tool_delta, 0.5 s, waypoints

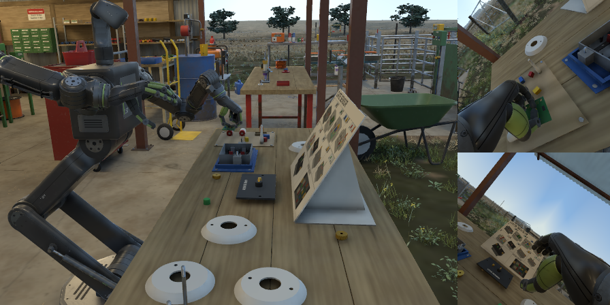R -182 215 1089, 69 71 11, 71 -70 10, 70, tips 15 5 125, 21 89 126, 4 89 125, -12 90 122, -27 91 108. L -2 410 1694, -9 100 -1, -99 -9 9, 0, tips 18 -37 106, 20 -52 107, 6 -45 63, -10 -42 56, -22 -41 51. Base. Camera 460, -1 29 96, 100 3 0

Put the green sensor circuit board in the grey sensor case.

R500500500500500500499t500500500i500500500m500500500r500500500l500500500 L600491471504500499500t501495498i500504497m500500500r500500500l501500501 B500500500
